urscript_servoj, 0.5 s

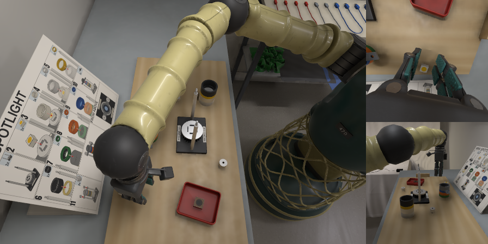R joints 112 21 72 66 -67 -89 -96, 914 -73 94, -1 1 -100, 66 75 0, 38. Torso joints 414. Camera 895 86 655, -25 -46 -85, -91 41 5
servoj([1.9495, 0.3632, 1.2600, 1.1588, -1.1690, -1.5603, -1.6796])
rq_move(168)
set_torso([0.414])

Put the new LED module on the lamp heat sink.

servoj([1.9045, 0.3271, 1.2347, 1.0065, -1.1833, -1.5517, -1.7859])
